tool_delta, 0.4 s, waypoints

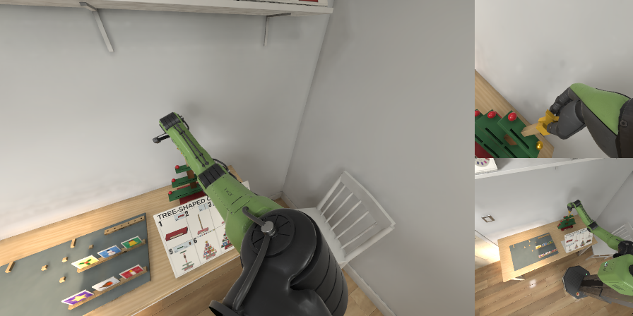R -275 463 655, 20 97 14, -51 -2 86, 5, tips 14 37 124, 24 57 125, 6 56 125, -10 43 56. Base. Head -60 39. Camera 822, 0 63 78, 100 0 0

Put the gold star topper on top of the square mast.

R502500510500500500495t502519493i498492497m500489495r500500500 B500500500 E500500
